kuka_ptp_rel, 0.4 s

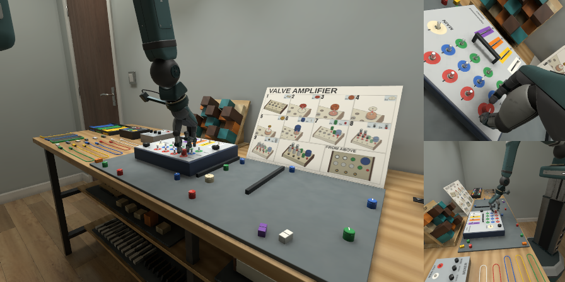R joints 21 58 110 -15 0, 525 -161 83, -17 6 -98, 92 -35 -18, 11, tips 15 29 124, 16 65 125, 6 44 70. Torso joints 818. Base. Camera -104 -406 266, 94 23 -23, 24 -97 -1

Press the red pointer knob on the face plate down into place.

PTP_REL {A1 0.05, A2 -0.05, A3 -2.77, A4 7.62, A5 -0.01}
GRIP(10.6)
SET_middle({middle_x 0.1, middle_y -0.2, middle_z 2.7})
